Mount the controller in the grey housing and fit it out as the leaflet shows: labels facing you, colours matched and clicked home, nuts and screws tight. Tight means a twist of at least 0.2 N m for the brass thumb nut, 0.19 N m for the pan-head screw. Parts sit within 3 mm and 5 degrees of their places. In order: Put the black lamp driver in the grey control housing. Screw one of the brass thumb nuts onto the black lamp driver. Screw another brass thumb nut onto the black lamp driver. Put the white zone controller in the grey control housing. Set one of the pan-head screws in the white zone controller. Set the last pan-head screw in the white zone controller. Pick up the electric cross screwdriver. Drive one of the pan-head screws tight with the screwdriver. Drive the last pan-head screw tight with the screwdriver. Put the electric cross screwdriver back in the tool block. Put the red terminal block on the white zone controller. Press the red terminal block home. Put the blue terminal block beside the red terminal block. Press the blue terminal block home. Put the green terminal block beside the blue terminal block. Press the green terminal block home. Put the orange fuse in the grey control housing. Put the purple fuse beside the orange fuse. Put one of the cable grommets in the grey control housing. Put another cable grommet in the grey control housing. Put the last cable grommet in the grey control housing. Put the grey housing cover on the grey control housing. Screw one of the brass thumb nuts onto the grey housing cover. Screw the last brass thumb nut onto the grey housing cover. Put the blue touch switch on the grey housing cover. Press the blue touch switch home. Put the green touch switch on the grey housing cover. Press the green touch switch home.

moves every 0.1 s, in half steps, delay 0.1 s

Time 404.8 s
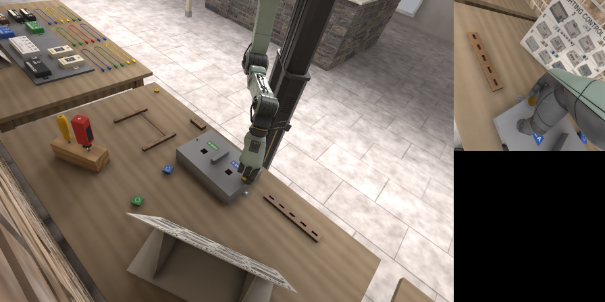C545 R549688407504598517478518404043t520513648i520600650m508552590r487548579e549632513

R467500527
R486500542
R506500550i501495500
R526502535i502492501
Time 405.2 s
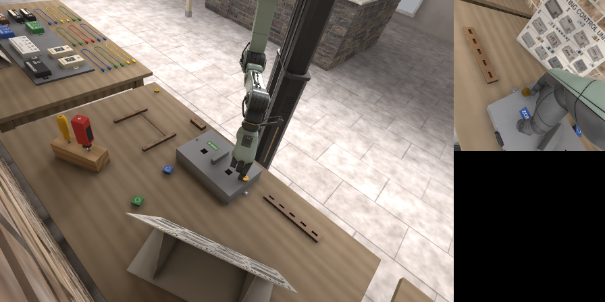C545 R544688413504599517477517404046t520513648i517604649m508552590r487548579e547634518

R539500512
R542500487
R534502468
R515500456i500502500
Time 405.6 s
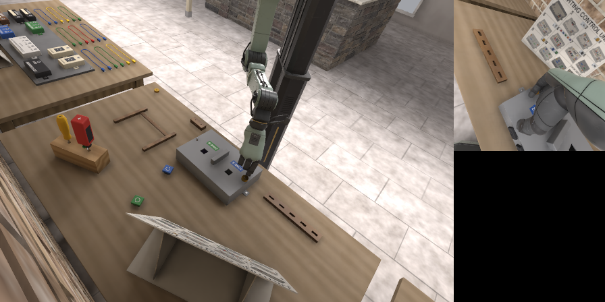C545 R551688415504599517477517404040t520513648i520594650m508552590r487548579e549634521

R494500452i500505500
R473498471
R466498495
R477500505
